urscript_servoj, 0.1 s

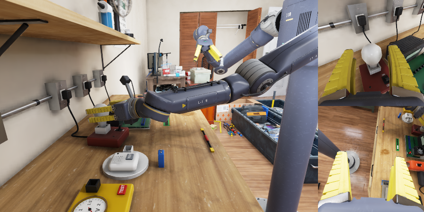R joints 26 48 -6 129 -113 110 -67, 423 -223 268, 5 76 -65, 100 -5 2, 110. L joints 56 -2 31 33 68 -56 108, 947 188 117, 82 -54 -20, -55 -83 0, 87. Camera 787 837 317, -7 -96 -28, -100 8 -2
servoj([0.4568, 0.8392, -0.1025, 2.2519, -1.9708, 1.9209, -1.1689]) # right
rq_move(0) # right
servoj([0.9703, -0.0293, 0.5450, 0.5742, 1.1903, -0.9807, 1.8802]) # left
rq_move(54) # left

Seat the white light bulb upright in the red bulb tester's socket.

servoj([0.8628, -0.0574, 0.5242, 0.8522, 1.1676, -1.1216, 2.0840]) # left
